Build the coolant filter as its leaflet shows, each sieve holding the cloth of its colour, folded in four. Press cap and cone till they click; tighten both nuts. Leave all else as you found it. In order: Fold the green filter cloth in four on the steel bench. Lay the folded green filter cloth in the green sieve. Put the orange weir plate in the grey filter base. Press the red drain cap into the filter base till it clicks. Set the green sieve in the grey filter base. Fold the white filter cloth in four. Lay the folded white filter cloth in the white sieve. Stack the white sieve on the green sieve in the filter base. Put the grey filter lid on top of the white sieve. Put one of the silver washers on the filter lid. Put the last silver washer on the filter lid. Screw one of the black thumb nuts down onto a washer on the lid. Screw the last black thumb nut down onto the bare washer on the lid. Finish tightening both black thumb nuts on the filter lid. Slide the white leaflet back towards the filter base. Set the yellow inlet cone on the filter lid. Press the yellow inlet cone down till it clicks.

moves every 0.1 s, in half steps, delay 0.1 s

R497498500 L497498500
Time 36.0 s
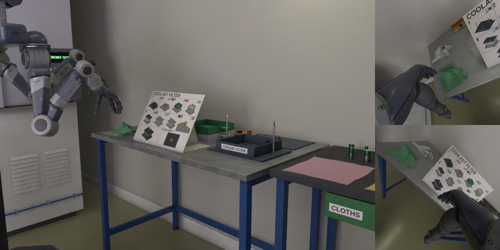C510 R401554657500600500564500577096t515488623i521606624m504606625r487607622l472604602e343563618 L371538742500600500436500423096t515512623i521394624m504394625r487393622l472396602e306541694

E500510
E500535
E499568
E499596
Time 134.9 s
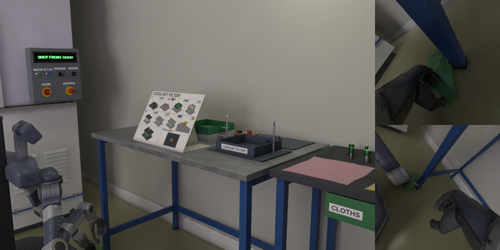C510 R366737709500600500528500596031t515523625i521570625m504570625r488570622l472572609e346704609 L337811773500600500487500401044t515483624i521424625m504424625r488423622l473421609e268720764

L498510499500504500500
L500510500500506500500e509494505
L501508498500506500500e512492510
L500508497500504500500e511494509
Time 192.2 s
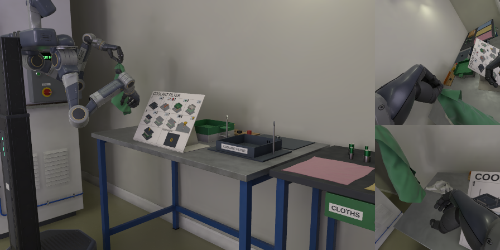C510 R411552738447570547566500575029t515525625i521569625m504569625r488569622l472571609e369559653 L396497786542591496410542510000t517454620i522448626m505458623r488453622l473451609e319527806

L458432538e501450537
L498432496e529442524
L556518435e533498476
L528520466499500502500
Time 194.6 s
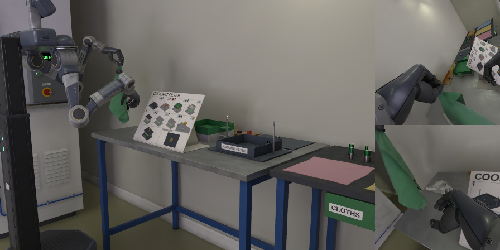C510 R410552738447570547566500575029t515525625i521569625m504569625r488569622l472571609e369559653 L396498785542591496410542510000t517454620i522448626m505458623r488453622l473451609e317530806

hold
hold
hold
hold
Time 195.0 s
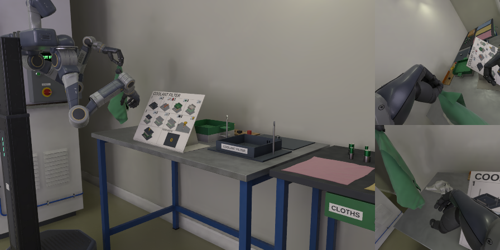C510 R410552738447570547566500575029t515525625i521569625m504569625r488569622l472571609e369559653 L396498785542591496410542510000t517454620i522448626m505458623r488453622l473451609e317530806

hold
hold
hold
hold
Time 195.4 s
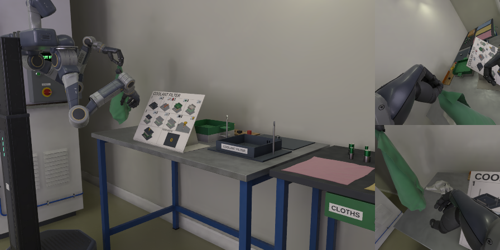C510 R410552738447570547566500575029t515525625i521569625m504569625r488569622l472571609e369559653 L396498785542591496410542510000t517454620i522448626m505458623r488453622l473451609e317530806

hold
hold
hold
hold
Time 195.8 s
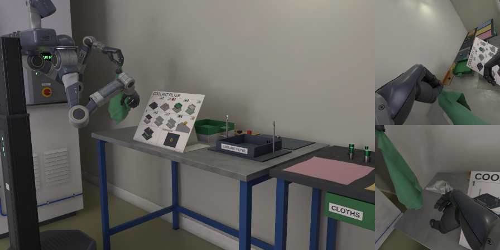C510 R410552738447570547566500575029t515525625i521569625m504569625r488569622l472571609e369559653 L396498785542591496410542510000t517454620i522448626m505458623r488453622l473451609e317530806

hold
hold
hold
hold
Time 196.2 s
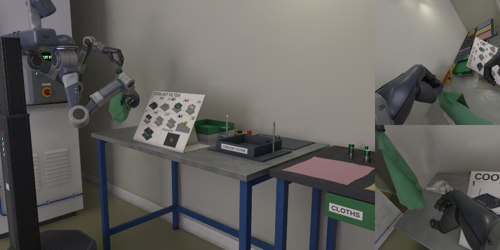C510 R410552738447570547566500575029t515525625i521569625m504569625r488569622l472571609e369559653 L396498785542591496410542510000t517454620i522448626m505458623r488453622l473451609e317530806

hold
hold
hold
hold
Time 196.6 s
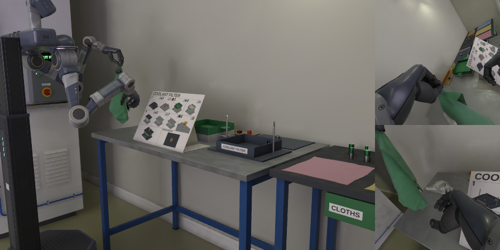C510 R410552738447570547566500575029t515525625i521569625m504569625r488569622l472571609e369559653 L396498785542591496410542510000t517454620i522448626m505458623r488453622l473451609e317530806

hold
hold
hold
hold
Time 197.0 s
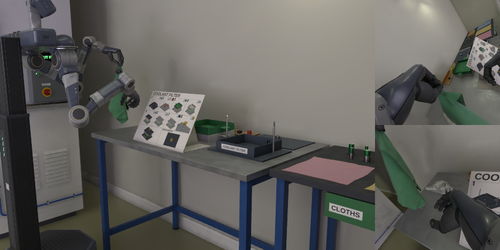C510 R410552738447570547566500575029t515525625i521569625m504569625r488569622l472571609e369559653 L396498785542591496410542510000t517454620i522448626m505458623r488453622l473451609e317530806

hold
hold
hold
hold
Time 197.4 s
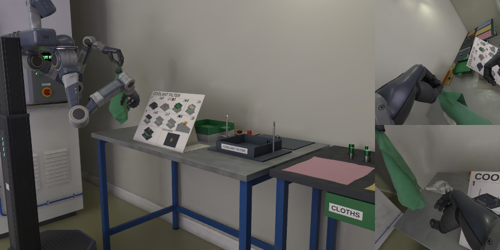C510 R410552738447570547566500575029t515525625i521569625m504569625r488569622l472571609e369559653 L396498785542591496410542510000t517454620i522448626m505458623r488453622l473451609e317530806

hold
hold
hold
hold
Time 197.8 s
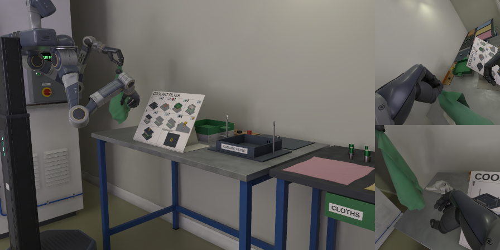C510 R410552738447570547566500575029t515525625i521569625m504569625r488569622l472571609e369559653 L396498785542591496410542510000t517454620i522448626m505458623r488453622l473451609e317530806

hold
hold
hold
hold
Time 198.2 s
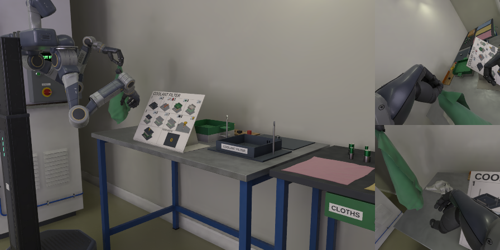C510 R410552738447570547566500575029t515525625i521569625m504569625r488569622l472571609e369559653 L396498785542591496410542510000t517454620i522448626m505458623r488453622l473451609e317530806

hold
hold
hold
hold
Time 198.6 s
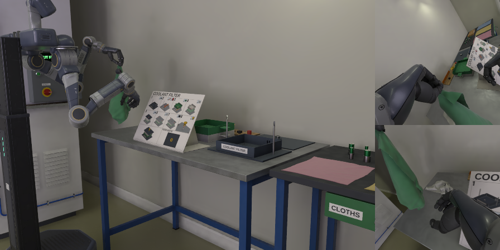C510 R410552738447570547566500575029t515525625i521569625m504569625r488569622l472571609e369559653 L396498785542591496410542510000t517454620i522448626m505458623r488453622l473451609e317530806

hold
hold
hold
hold
